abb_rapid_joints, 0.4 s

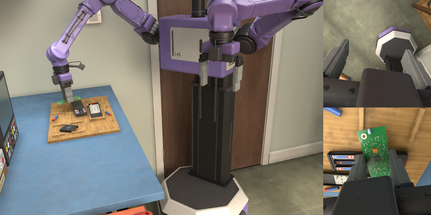R joints 139 20 -10 92 4 -56 21, 505 -407 71, -5 2 -100, -33 -94 0, 40. L joints 152 52 35 99 -25 -103 61, 488 326 250, 0 0 -100, 0 -100 0, 94. Torso joints 696. Camera 1266 699 526, -74 -56 -38, -59 80 -4
T_ROB_R: MoveAbsJ [139.3,19.6,-10.3,92.2,4.2,-55.7,21.0], vmax, fine, tool0;
T_ROB_R: g_MoveTo 40.0;
T_ROB_L: MoveAbsJ [151.8,51.9,34.8,99.3,-25.2,-103.2,60.7], vmax, fine, tool0;
T_ROB_L: g_MoveTo 94.0;
Set_torso [696.4];

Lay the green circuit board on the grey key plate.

T_ROB_R: MoveAbsJ [140.4,7.8,-15.7,99.9,21.3,-48.2,56.8], vmax, fine, tool0;
T_ROB_R: g_MoveTo 34.1;
T_ROB_L: MoveAbsJ [151.8,52.0,34.8,99.3,-25.2,-103.2,60.7], vmax, fine, tool0;
